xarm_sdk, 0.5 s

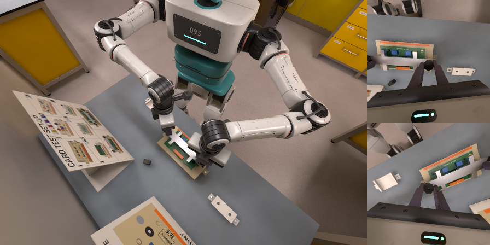R 445 59 106, 0 0 -100, 70 72 0, 32. L 487 259 107, 0 0 -100, -1 100 0, 32. Base. Camera 679 283 754, -40 -25 -88, -54 84 1
right.set_servo_cartesian([445.1, 59.4, 106.3, -179.9, -0.2, 135.7])
right.set_gripper_position(213)
left.set_servo_cartesian([487.4, 258.6, 106.9, -179.9, 0.2, -179.3])
left.set_gripper_position(210)
base.move(0.0, 0.0, 0.0)

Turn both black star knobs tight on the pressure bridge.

right.set_servo_cartesian([445.3, 58.3, 106.3, -179.4, 0.1, 73.1])
right.set_gripper_position(179)
left.set_servo_cartesian([486.6, 258.2, 107.0, -180.1, 0.0, -201.8])
left.set_gripper_position(310)
base.move(-0.1, 0.0, 0.0)
